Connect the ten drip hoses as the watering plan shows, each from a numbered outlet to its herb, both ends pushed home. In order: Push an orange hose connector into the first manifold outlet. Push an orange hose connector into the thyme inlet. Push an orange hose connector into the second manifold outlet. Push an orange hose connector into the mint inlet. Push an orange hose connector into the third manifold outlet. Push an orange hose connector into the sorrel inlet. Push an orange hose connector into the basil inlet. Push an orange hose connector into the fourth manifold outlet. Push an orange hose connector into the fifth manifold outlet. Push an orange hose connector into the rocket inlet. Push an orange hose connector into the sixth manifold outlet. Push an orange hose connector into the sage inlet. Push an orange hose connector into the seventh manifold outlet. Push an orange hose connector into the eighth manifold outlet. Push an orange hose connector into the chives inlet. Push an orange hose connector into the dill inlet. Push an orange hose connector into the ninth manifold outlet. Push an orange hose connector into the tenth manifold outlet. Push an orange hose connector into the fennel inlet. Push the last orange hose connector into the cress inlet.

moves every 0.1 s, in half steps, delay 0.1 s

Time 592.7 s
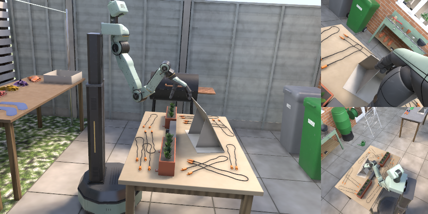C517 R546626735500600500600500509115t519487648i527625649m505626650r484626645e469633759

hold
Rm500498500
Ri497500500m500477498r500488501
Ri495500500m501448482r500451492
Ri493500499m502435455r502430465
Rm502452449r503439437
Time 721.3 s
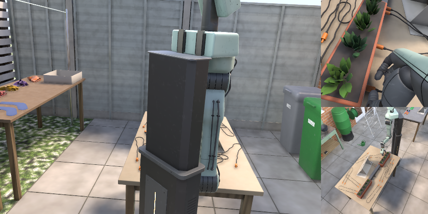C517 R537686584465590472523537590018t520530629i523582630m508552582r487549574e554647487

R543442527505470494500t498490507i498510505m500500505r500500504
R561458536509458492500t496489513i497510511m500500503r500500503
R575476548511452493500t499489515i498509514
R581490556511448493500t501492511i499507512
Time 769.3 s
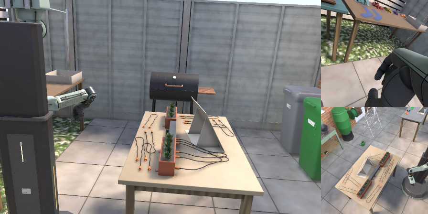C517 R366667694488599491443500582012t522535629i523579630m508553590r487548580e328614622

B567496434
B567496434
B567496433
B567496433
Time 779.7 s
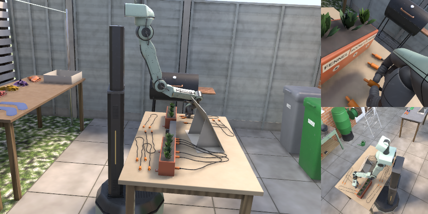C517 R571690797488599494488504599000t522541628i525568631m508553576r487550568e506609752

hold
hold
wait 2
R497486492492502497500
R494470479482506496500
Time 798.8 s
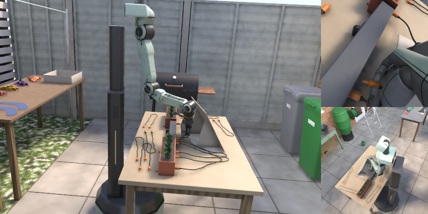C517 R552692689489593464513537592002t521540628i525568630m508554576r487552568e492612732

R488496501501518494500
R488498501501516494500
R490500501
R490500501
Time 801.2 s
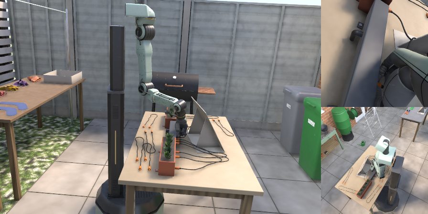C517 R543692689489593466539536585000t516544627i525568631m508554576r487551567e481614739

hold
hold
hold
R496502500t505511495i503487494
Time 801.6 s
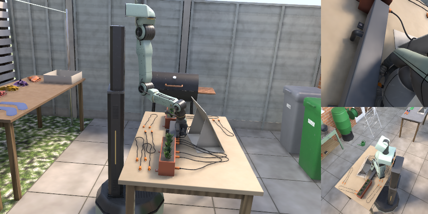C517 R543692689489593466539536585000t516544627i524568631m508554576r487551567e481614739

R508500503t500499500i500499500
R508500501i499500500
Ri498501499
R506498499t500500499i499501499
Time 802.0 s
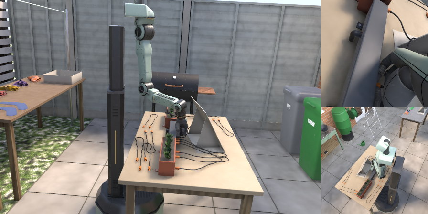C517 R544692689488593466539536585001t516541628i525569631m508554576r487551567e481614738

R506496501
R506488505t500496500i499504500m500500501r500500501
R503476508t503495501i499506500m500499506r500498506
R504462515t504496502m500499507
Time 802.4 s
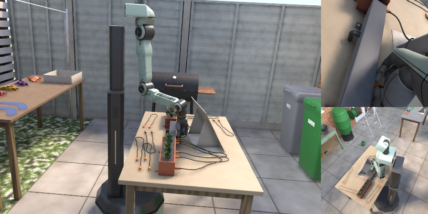C517 R545691690489593466539536585003t516541627i524571631m508554576r487551567e481614739

R508452519500504500500t505499501i500502500m500500507r500499506
R503454508502520500500m500500507r500499506
R494460495504540500500m500499506r500499506
R484456482506558499500i500499500m499499505
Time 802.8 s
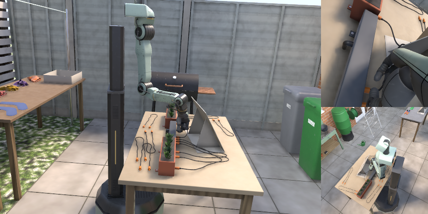C517 R546681693487594467545535582009t521537628i524576631m508553584r487549575e480614740

R473448475506568497500
R465448470506570497500
R459452467504570496500
R456458465502570496500
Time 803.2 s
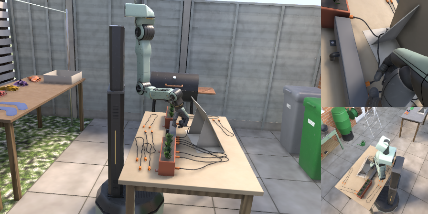C517 R540671688477595481579530553008t522537628i524575631m507552589r487548579e476614743

R452462462502570496500
R450468460502570496500
R450472460502570496500
R450476460500570496500
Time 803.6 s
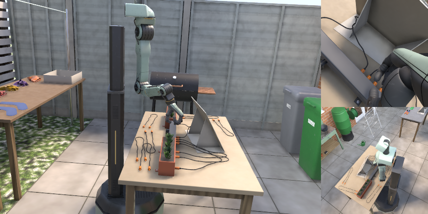C517 R529662681475597498597526505008t522537628i524575631m507552589r487548579e472614749

R448482458500568496500
R448488458498568496500
R448492458498570496500
R448496458496570498500
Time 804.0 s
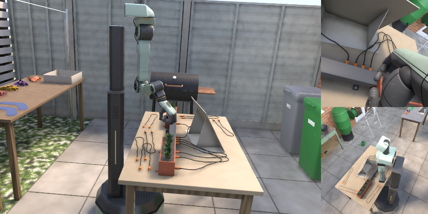C517 R519658672482598511587521455008t522537628i524575631m507552589r487548579e471614754

R451500456496570498500
R453504456496570498500
R453508456494570497500
R453514456494570497500
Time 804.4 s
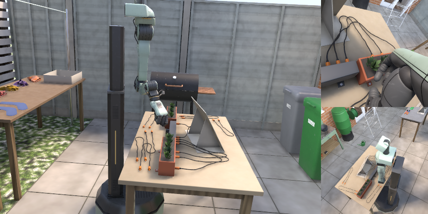C517 R508657663493598517552518416008t522537628i524575631m507552589r487548579e472613758

R455518455494570499500
R459522453492568501500
R463528454492568501500
R465532454492568501500
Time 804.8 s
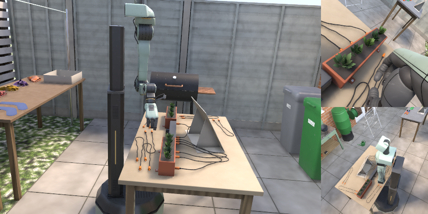C517 R498661653505599514502514401008t522537628i524575631m507552589r487548579e472613758

R469534452492568503500
R471538452494566503500
R475544453494566503500
R479548451493566505500
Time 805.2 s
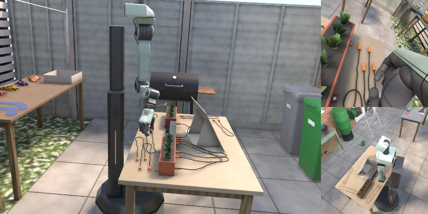C517 R491668643510599506452510413008t522537628i524575631m507552589r487548579e473614751

R485550452493566505500
R491550455493564505500
R495550459495560506500
R498546466497556506500
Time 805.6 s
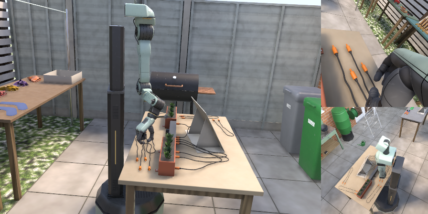C517 R488679632509600496415505447008t522537628i524575631m507552589r487548579e478614735

R501536474497550506500
R502526484497542506500
R501516492500530504500
R500506496500520502500
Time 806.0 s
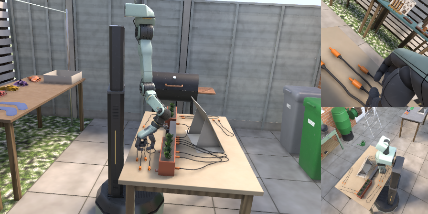C517 R487688626502600492401501483008t522537628i524575631m507552589r487548579e485610718

hold
hold
R500500500500490500500t501499500i500501499
R500502498500480500500t501497500i500503499
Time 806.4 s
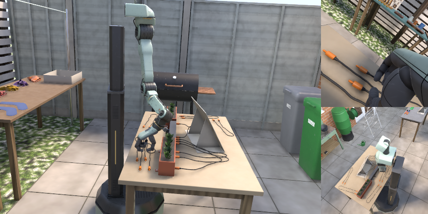C517 R487689625501600492400500492008t522537628i524575631m507552589r487548579e487609714

R498502498500476500500
R498498498500478500500
R498498500500486500500
hold
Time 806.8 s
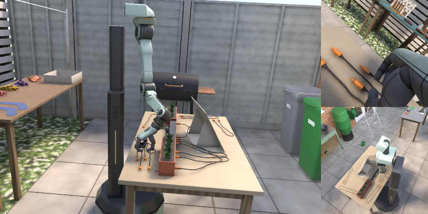C517 R487689625502600492403500476012t523535628i524578630m507552589r487548579e485610719

hold
hold
R505512491498508500500
R508524481498514500500
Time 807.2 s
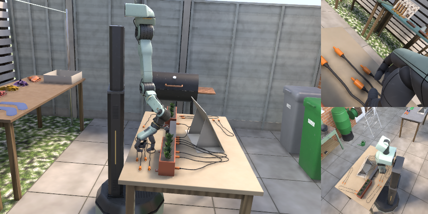C517 R487689625502600492403500475012t523534628i524578630m507552589r487548579e484610719

R509528477500516500500
R506528479500516500500
R504526486500510500500
R503522494
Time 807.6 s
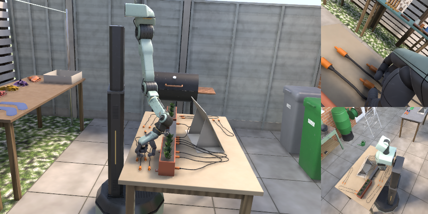C517 R489696620501600491401500486012t523534628i524578630m507552589r487548579e489607709

R500516498
R500514500
hold
hold
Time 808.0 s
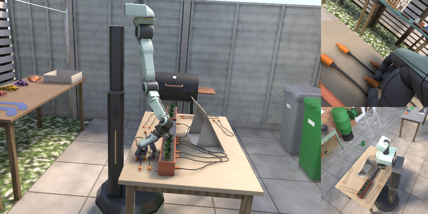C517 R489699619501600491401500487012t522534628i524578630m507552589r487548579e490605705

Rt500500501i500500501
hold
Rt500501501i500499501
Rt500504500i500496500
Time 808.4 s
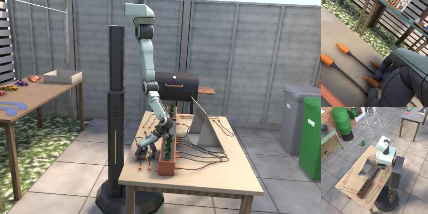C517 R489699619501600491401500487012t522535628i524578630m507552589r487548579e490605705

Ri500495500
Rt500504500i500495500
Ri500495500
Ri501495500
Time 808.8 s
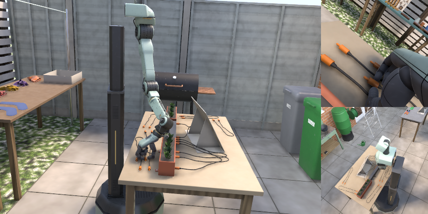C517 R489699619501600491401500487007t522538629i524575631m507552589r487548579e490605705

Rt500502500i501494500
Rt500502500i501494500
Rt500503500i500494500
Rt500504500i500497499
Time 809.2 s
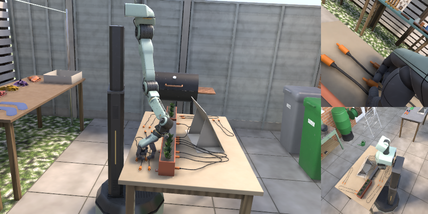C517 R489699619501600491401500487003t522539629i524570631m507552589r487548579e490605705

Rt501503499i501496498
Rt501506497i502493496m501500497r500500497
Rt501509495i502490495m501500496r500500496
R500500502t501509496
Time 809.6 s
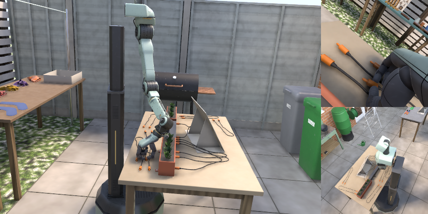C517 R489699619501600491401500487001t522540628i525568631m508552588r487549578e490605705

R500496502m500500496r500500497
R500488502m500500496r500500497
R500478500i501491496m500500496r500500497
R500472500m500500496r500501497
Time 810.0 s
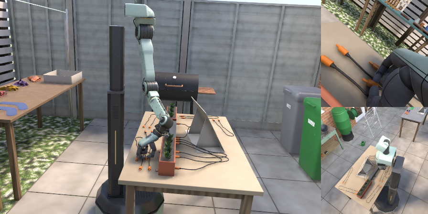C517 R489697619501600491401500486000t522541628i525568631m508552582r487549574e490605706

R498468502m500500496r500501497
R500470500
R500476498m500501497r500501497
R500488500
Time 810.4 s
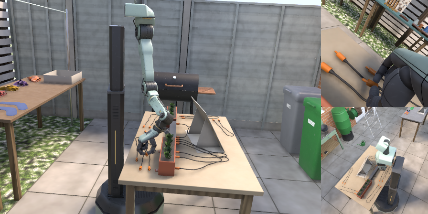C517 R489690619501600491401500486000t522541628i524568631m508552578r487550570e489607709

hold
Rm500501499r499502499
hold
R500498500500498500500
R500490502500486500500
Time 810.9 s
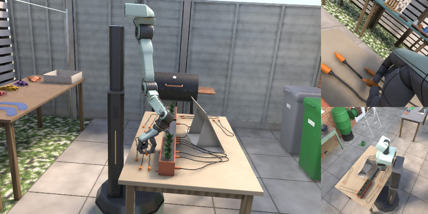C517 R489689619501600491401500486001t522541628i524568631m508554576r486552568e488607709

R502478504498472500500
R507466511498462500500
R510456519498454500500
R517450526496448498500
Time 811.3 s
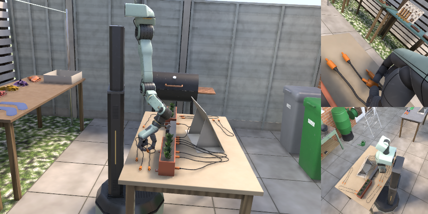C517 R490683621503600491407500464001t522541628i524568631m508554576r486552568e485610718

R522446535496444498500
R525444543496442500500
R532442552498440500500
R540440559498436498500
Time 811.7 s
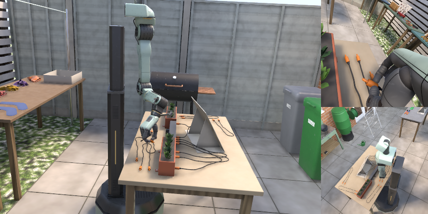C517 R495671629507599491431499428001t522541628i524568631m508554576r486552568e478614737

R545442567498432496500
R550448576500428496500
R556458579500428496500
R559468581500428496500
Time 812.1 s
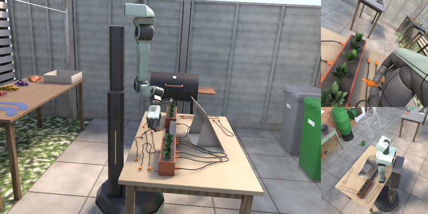C517 R506659645512599496476499403001t522541628i524568631m508554576r486552568e471613755

R564484580502428496500
R566502578503426494500
R564522572505426494500
R563538565505428494500
